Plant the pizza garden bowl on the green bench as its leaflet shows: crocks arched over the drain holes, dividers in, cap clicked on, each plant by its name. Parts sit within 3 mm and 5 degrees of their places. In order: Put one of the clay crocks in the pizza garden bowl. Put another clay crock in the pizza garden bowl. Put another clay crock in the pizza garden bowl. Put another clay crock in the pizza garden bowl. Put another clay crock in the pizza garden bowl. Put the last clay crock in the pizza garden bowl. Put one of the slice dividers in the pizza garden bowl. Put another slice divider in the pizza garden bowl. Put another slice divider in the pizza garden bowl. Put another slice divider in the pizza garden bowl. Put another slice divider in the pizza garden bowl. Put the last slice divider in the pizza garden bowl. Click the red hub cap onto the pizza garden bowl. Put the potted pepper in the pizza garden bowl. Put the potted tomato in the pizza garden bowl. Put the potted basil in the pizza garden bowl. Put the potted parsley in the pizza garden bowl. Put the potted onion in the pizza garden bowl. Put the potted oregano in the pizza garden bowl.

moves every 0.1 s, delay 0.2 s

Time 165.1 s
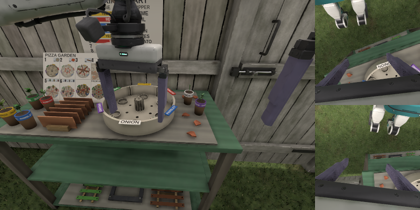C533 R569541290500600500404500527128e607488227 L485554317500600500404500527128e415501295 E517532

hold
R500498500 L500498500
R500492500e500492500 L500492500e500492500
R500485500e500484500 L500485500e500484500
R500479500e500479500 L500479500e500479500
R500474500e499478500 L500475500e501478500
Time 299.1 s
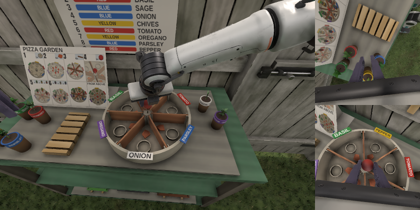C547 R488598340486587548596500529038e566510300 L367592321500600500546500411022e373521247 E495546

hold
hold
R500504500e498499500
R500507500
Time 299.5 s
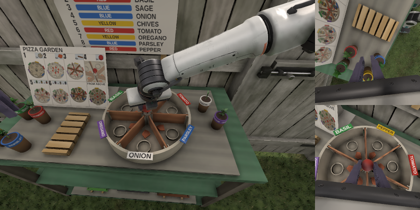C547 R488600339485587548596500529038e566510300 L367592321500600500546500411022e373521247 E495546

R500507500
R500506500
R500506500
R500507500
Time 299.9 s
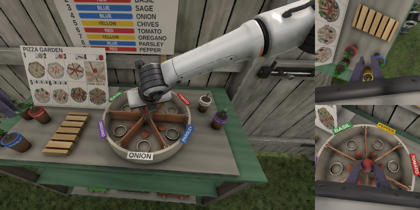C547 R488603339485587548596500529038e565511301 L367592321500600500546500411022e373521247 E495546

R500507500
R500507500
R500507500
R500507499
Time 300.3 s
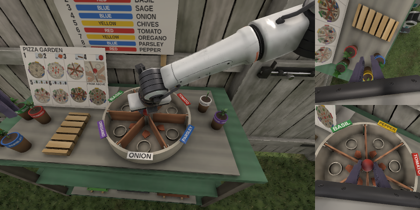C547 R488606339485587548596500529038e564513301 L367592321500600500546500411022e373521247 E495546

R500509499
R500511499
R500510500
hold
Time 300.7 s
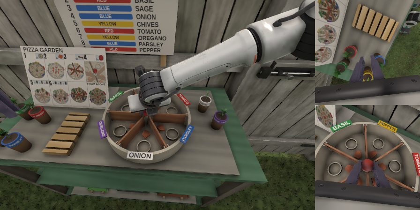C546 R488606340485586549596500529038e564514302 L367592322500600500546500411022e373521247 E495546

hold
R500505500
R500501500
R500499500
R500497500
hold
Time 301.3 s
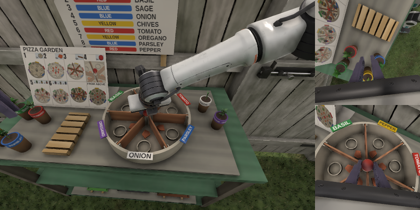C547 R488606339485586548596500529038e564513301 L367592321500600500546500411022e373521247 E495546

hold
R500500500
hold
hold
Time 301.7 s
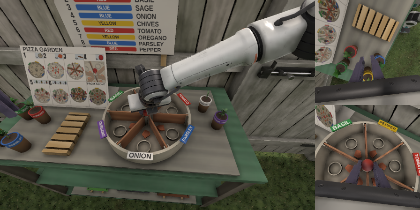C547 R488606339486587548596500529038e564513301 L367592321500600500546500411022e373521247 E495546

hold
R500500500500500500518
hold
hold
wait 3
